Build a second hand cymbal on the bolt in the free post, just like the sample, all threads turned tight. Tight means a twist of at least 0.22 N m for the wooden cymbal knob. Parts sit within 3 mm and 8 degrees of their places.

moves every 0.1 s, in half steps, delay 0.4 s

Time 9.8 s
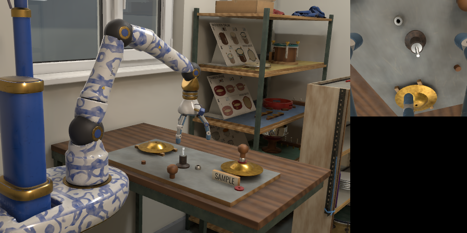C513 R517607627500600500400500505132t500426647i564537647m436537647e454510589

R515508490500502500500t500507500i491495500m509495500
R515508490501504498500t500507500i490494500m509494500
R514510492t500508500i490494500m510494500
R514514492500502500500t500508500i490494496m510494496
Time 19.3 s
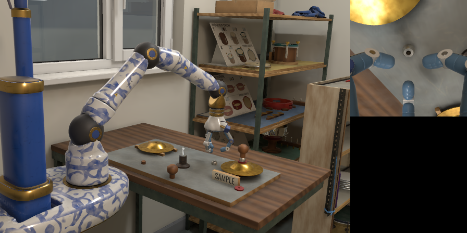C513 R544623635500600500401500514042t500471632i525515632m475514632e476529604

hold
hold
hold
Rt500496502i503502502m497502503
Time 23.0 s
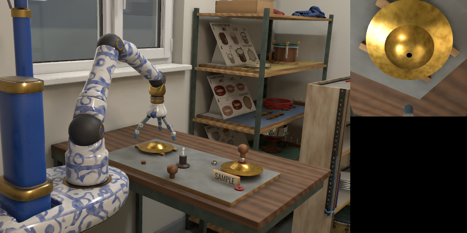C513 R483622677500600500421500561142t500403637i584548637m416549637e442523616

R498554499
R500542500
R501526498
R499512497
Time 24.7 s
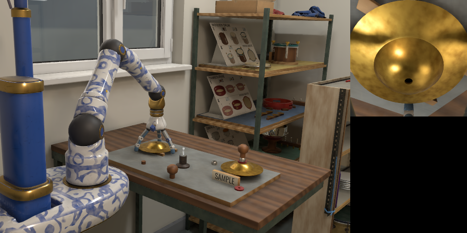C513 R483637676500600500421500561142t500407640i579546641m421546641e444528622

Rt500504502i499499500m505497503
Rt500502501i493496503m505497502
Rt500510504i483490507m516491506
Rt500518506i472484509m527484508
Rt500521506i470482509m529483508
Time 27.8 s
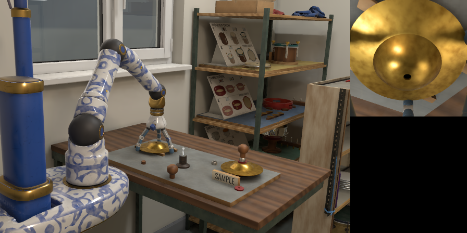C513 R482636677499600501421499561142t500412643i575541644m429540646e444527621

R479502518t501511504
R478502519
R478504519
R479504518
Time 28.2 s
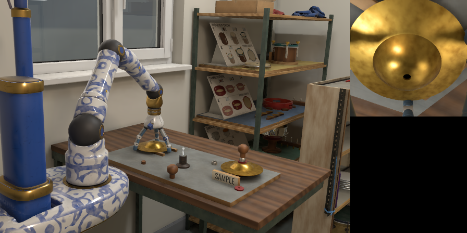C513 R479636680500600500421500561142t500412643i575541645m429540646e443528622

R480502519
R479502520t501511504m504497502
R478502519t501511505
R479502518t501511505
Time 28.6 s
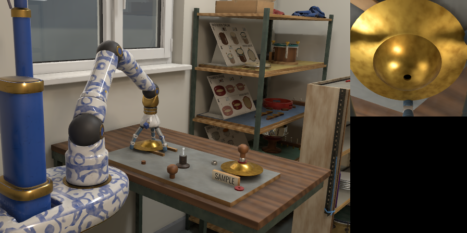C513 R475636683500600500421500561142t500412643i575541645m428540646e441529624

R482502515t501511504i490491504
R487502511t501512504
R492502507
R495502504
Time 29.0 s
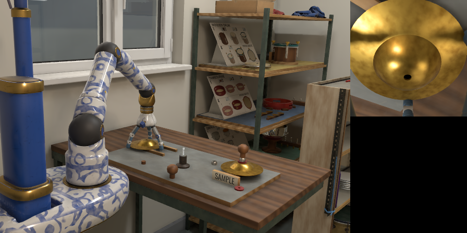C513 R470636687500600500421500561142t500412643i574541645m428540646e439531625

hold
hold
R500500500500500500500
hold
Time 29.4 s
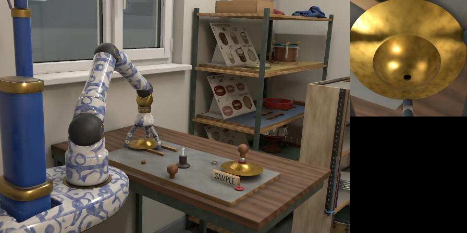C513 R468636689500600500421500561142t500412643i574541645m427540646e438531626

hold
hold
R500500500500500500500
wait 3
Rt501511504i492492504m504497502
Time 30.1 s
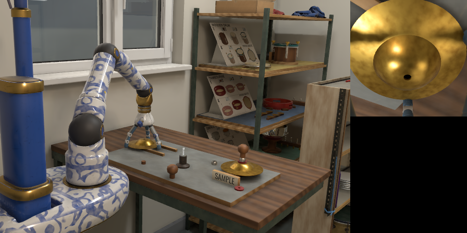C513 R468636689501600500421501561142t500412643i574541645m427540646e437532626

Rt500505502i496496502m502499501
Rt500499500i500501500m500500501
Rt500499499i501500499m499500500
Rt500499499i501501499m499501500
Rt500498499i502501499m498501499
Rt500497498i503502498m497502498
Rt500493495i508505494m491506493
Ri508505494m492506493
Rt500497498i505504496
Ri501502499
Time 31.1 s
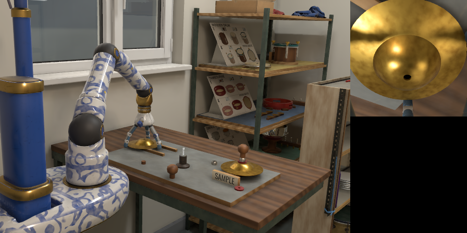C513 R468636689501600500421501561142t500409641i576543643m425541645e437532626

hold
hold
R499492502
R495482504502500501500t500501501i499499501m501500501
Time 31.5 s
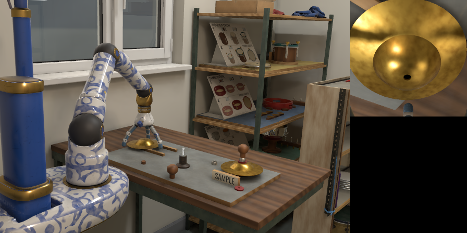C513 R468636689501600500421501561142t500403637i583547638m418547639e437532626

R492470507t500507505i494497505m506497505
R490458506t500512508i489494508m511494508
R491444508t500513507i488493507m512493507
R490436510t500511505i488493505m513493505
R488442509t500508502i489494502m511494502
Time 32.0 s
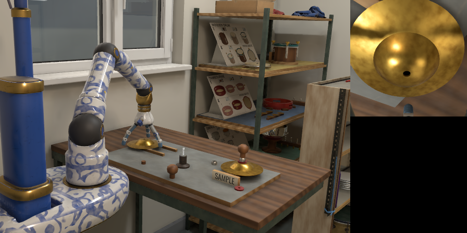C513 R468634690500600501421500561142t500404638i583548638m417548638e437531626

R491454508i491494501m509495501
R495474504t500504500i490494500m510494500
R499488502t500505500i491494500m510494500
Rt500509500i491495500m510494500
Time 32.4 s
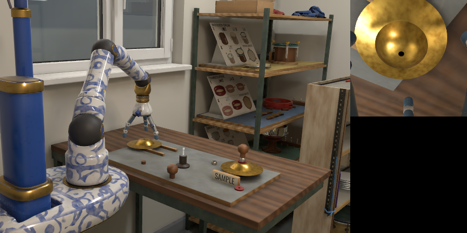C513 R465623692500600501421500561142t500418646i570541646m429541646e436527623

Rt500510500i490495500m510494500
Rt500509500i490495500m510494500
Rt500508500i490495500m510494500
Rt500508500i490494500m510494500
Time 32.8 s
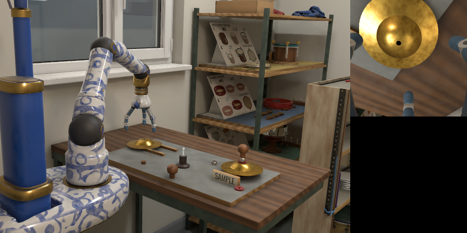C513 R464616693500600501421500561123t500425647i558533647m442533647e436526621

Rt500509500i490494500m510494500
Rt500509500i490494500m510494500
Rt500510500i490494500m511494500
Rt500509500i489494500m511494500
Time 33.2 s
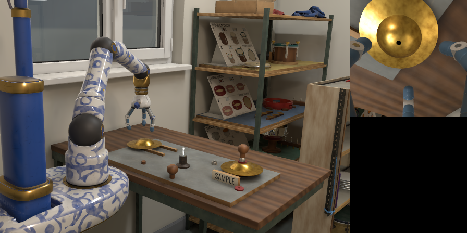C513 R464616693500600501421500561097t500437647i546527647m454526647e436526621

Rt500510500i489493500m511494500
Rt500512500i489494500m510494500
Rt500513500i495497500m505497500
Rt500513499i496497499m504498499
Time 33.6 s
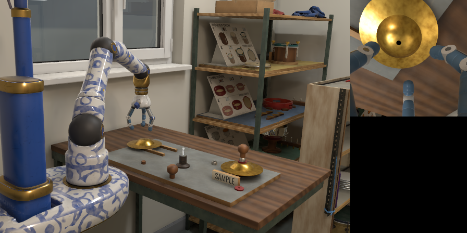C513 R464616693500600501421500561072t500448647i535520647m466519647e436526621

Rt500513499
Rt500503498i494496498m506497498
Rt500499500i499500500m500500501
R498500499t500504501i499499501m501499501
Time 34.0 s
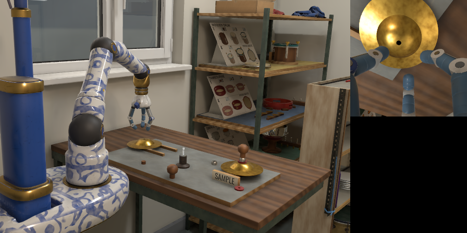C513 R464616693500600501421500561044t500463647i523513647m478513647e436526621

R495504502499498497500t500503501i500500501
R491508504496498495500t500505500
R487510507492496491500t500503499i497498499m503498499
R487512507488494484500t500506498i493496497m507496497
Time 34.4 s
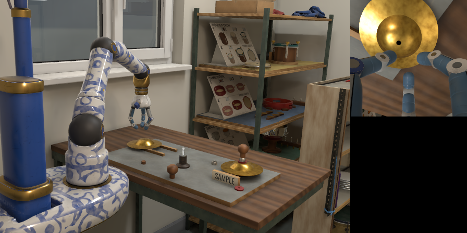C513 R464616693500600501421500561033t500471646i519511646m481511646e436526621

R484512507488492481500t500502499i498499499m502499499
R484512507488492481500t500501501i502502501m498502501
R485512506486492480500t500499501
R485512506487492479500i503502501m497502501
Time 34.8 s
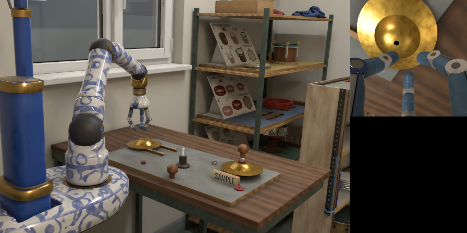C513 R462617693504600498420505560029t500476647i519511647m481511647e434528623

R487510507488494480500
R485510506488494480500
R484512507487492479500e460536521
R485514506487492479500
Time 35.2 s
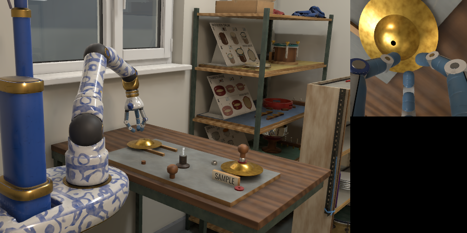C513 R460620695518598488418522553026t500478647i518510646m482511646e427533628

R485514506488492480500
R485512506488492480500
R485512506489492478500
R488514505489492478500
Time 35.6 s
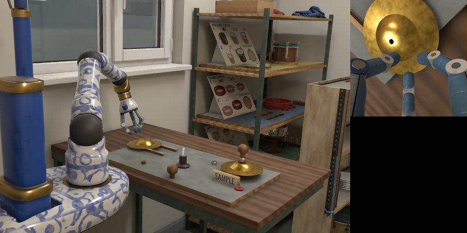C513 R457622696534592481420539546029t500478647i519511647m481511647e420540632

R488514505489492478500
R485512506489492478500
R485512506489492478500
R488514505492492477500
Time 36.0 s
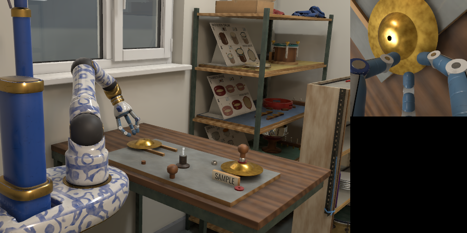C513 R454625697549584476425555537029t500478647i519511647m481511647e413547636

R488514505492492477500
R485514506491492479500
R486514504491494479500
R489514503492494477500
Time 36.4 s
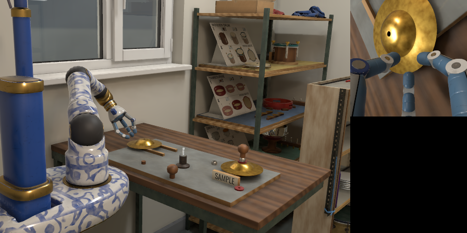C513 R452628698564572473434569528029t500478647i519511647m481511647e407557638

R489516503492492477500
R489516503492492477500
R489516503494492478500
R491518504495492481500
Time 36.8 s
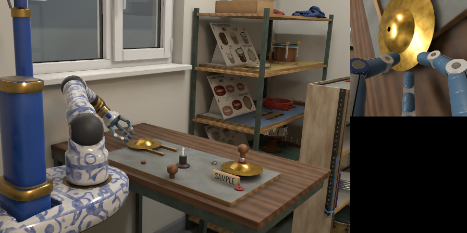C513 R449630699575561473443579521029t500478647i519511647m481511647e402566640

R494518503496496486500
R496514502
R500506500
R501502498
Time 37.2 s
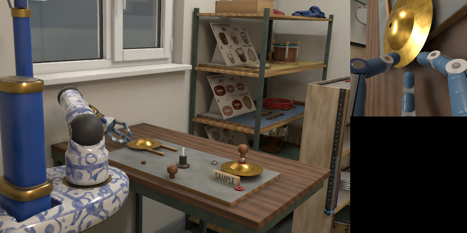C513 R447633700586544475458590512029t500478647i519511647m481511647e398577640

hold
hold
R508500498
R514502496
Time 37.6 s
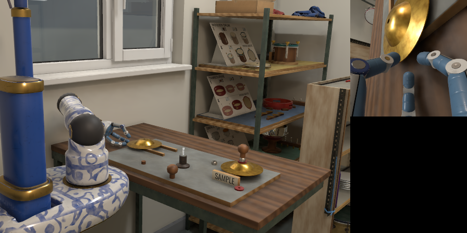C513 R446636700589538476464593510029t500478647i519511647m481511647e398582641

R519502495
R519502495
R518500492
R519500490
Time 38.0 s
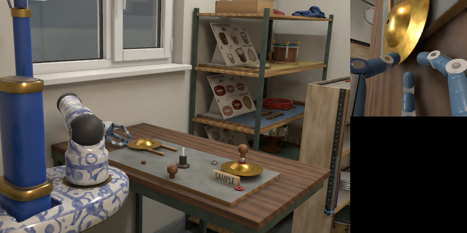C513 R447636700589538475464593510029t500478647i519511647m481511647e398582641

R516496493
R510490494
R506486497
R506484497
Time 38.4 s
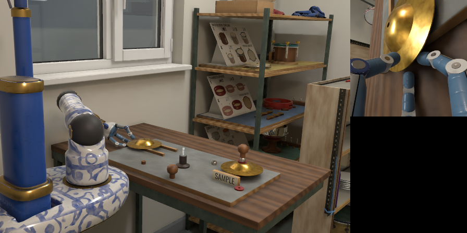C513 R451637699589538475464593510029t500478647i519511647m481511647e398580640

R510486494m500499500
R515488490i500499500m500498500
R517492491
R516496493
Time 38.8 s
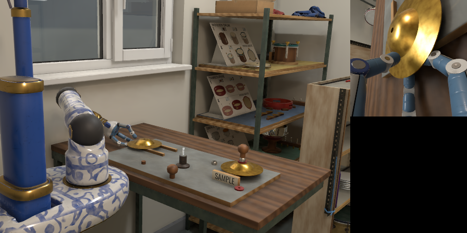C513 R454635698589538476463592510029t500478647i519512647m481512647e397576640

R510498494498500499500i500498500e495500497
hold
hold
hold
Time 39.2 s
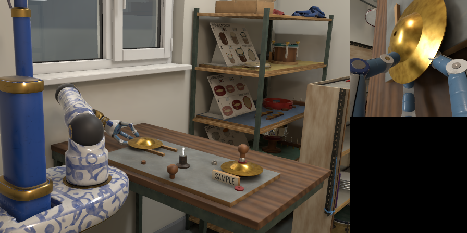C513 R457633696589538476463592510029t500478647i519512647m481511647e397573639

Rt500505500i495496500m505497500
Ri495497500
Rt500505500i495496499m505497499
Rt500505500i494496499m506496499
Rt500505500
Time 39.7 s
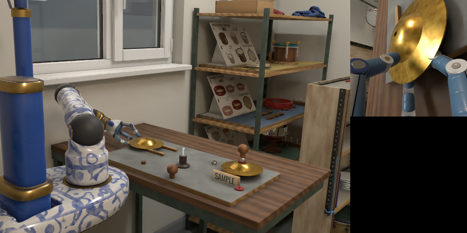C513 R458633695589537475464593510029t500478647i519512647m481511647e396573639

Rt500505500i496496500m505497500
Rt500505500i496496500m505497500
Rt500505500i495496500m505497500
Rt500505500i495496499m505496499
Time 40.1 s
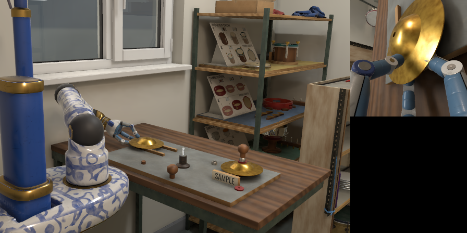C513 R458633695589537475464593510016t500485647i513509647m486508647e396573639

Rt500500499i494496499m502498499
Rt500506497i492494495m508494495
Rt500518489i479486484m522486484
Rt500529481i470481472m532480471
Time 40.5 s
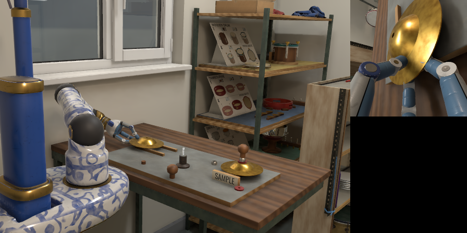C513 R458633695589537475464593510007t500490647i510507648m491507648e396573639

Rt500531478i467479466m534479466
hold
Rt500529479
hold
hold
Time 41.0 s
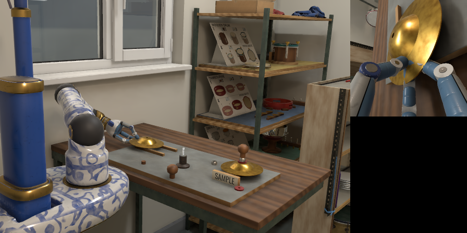C513 R458633695590537475464593510000t500492646i505505646m495505646e396573639

R500488500
R501478498
R504470498500502500500
R504466498500504500500
R505460498500506500500
R507456495499508497500
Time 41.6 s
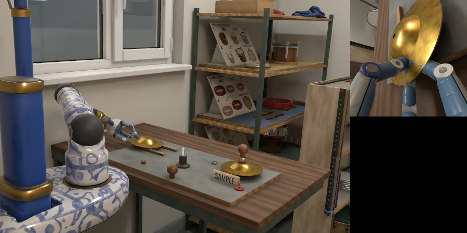C513 R458631695590537475464593510000t500493646i505505646m495505646e396573639

R510448494498512496500
R512436495496514495500
R515434494497514494500
R517440491497514494500
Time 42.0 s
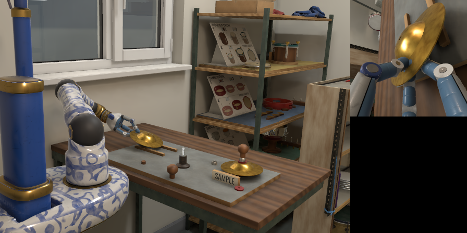C513 R459624695589537472465593511000t500493646i505505645m495504645e397568638

R518448489496514495500
R521456484496514495500
R525464475497512494500
R530470467497512494500
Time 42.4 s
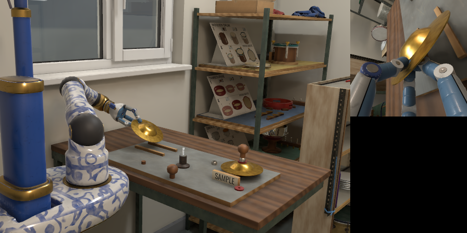C513 R461611693587533463469594512000t500492646i504505645m495504645e401566639

R535476458495514493500
R541482452495516493500
R544490447495516493500e501486494
R544496442495516493500e502490497
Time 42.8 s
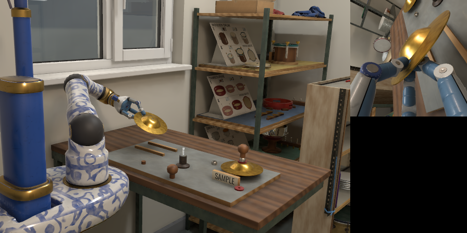C513 R466602689584530454473595513000t500492646i504505645m495504645e405563640

R544498442494518494500e510490499
R547498441496518495500e512492502
R548500440497518494500
R546500439495518493500
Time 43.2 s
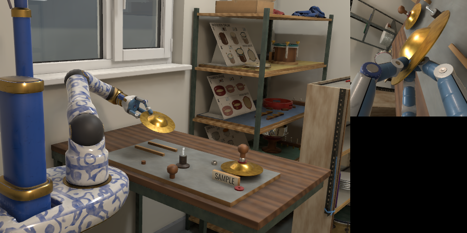C513 R475599679580525445478597513000t500492646i504505645m495504645e406558639

R547500441495518493500
R545500445494516494500
R539500451496512495500
R535500455498508496500
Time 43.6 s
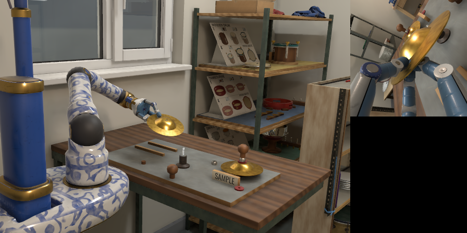C513 R486598664571520433485598513000t500492646i504505645m495504645e408556638

R526498466
R516498477
R507498488
hold
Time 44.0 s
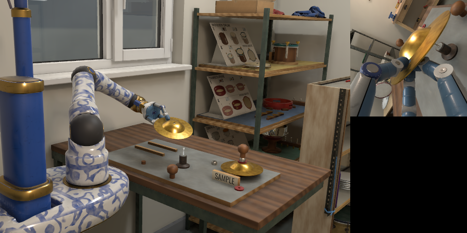C513 R495599652564516425490599512000t500492646i504505645m495504645e413555639

hold
R504508498498502499500
R508518491
R512528486498500499500
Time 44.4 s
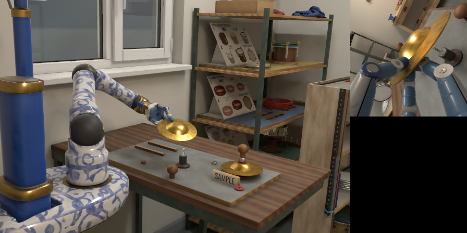C513 R498599648564515424490599512000t500492646i504505645m495504645e414553638

R515536481
R519546479498500499500e501526510
R521552475e504532514
R519548479498500499500e509528512
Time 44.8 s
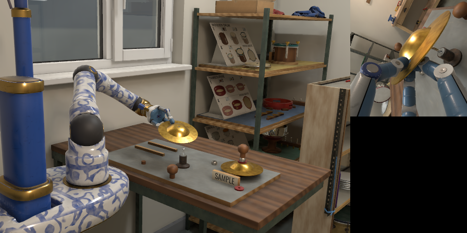C513 R499601647563515424490599511000t500492646i504505645m495504645e414554639

R515542481e508524509
R510530487e505520507
R504520493
R502516497
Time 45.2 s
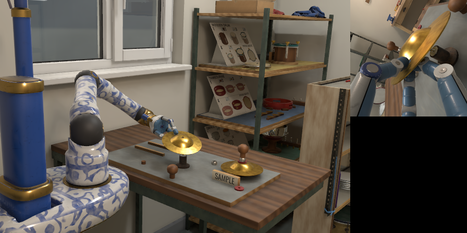C513 R503611643563514424491599511000t500492646i504505645m495504645e415559641

R501514498498500499500
R500510500
R499508502
R499506502
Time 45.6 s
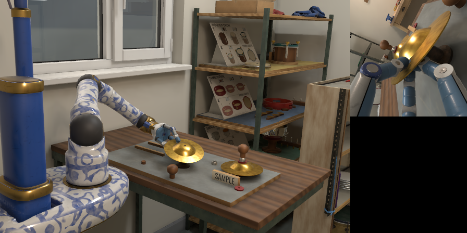C513 R506618640563514424491599510000t500492646i504505645m495504645e417564643

Ri468480468
R500500500
hold
hold
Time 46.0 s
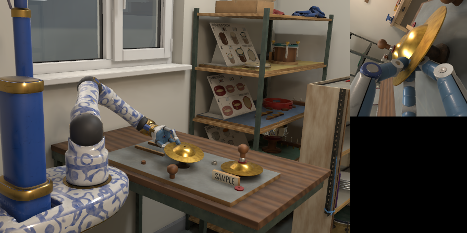C513 R506621640563513424492599510000t500492646i505504645m495504645e417566644

R499500502502500501500
hold
R497498501502500501500
R496498502
